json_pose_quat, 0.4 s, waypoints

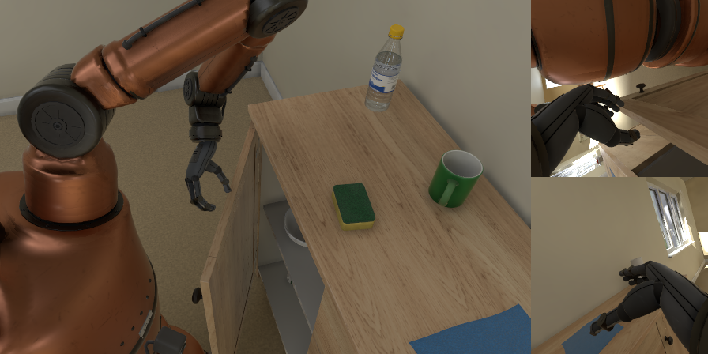R 518 1 1095, 51 84 -19, 84 -44 33, 81, tips 13 -10 103, 18 89 104, 3 90 105, -11 90 102. L 166 327 859, 64 -6 -77, 22 97 11, 44, tips 13 -11 104, 17 -68 105, 4 -68 105, -10 -68 102. Camera 502 -141 1548, -30 61 -74, 88 47 3
{"right": {"position": [0.518, 0.001, 1.095], "rotation": [0.214, -0.597, -0.486, -0.601], "gripper": 0.081, "thumb": [0.013, -0.010, 0.103], "index": [0.018, 0.089, 0.104], "middle": [0.003, 0.090, 0.105], "ring": [-0.011, 0.090, 0.102]}, "left": {"position": [0.166, 0.327, 0.859], "rotation": [0.341, 0.122, 0.932, 0.012], "gripper": 0.044, "thumb": [0.013, -0.011, 0.104], "index": [0.017, -0.068, 0.105], "middle": [0.004, -0.068, 0.105], "ring": [-0.010, -0.068, 0.102]}}

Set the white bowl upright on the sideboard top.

{"left": {"position": [0.227, 0.349, 0.863], "rotation": [0.319, 0.235, 0.913, 0.096], "thumb": [0.013, -0.010, 0.104], "index": [0.017, -0.067, 0.105], "ring": [-0.011, -0.068, 0.102]}}
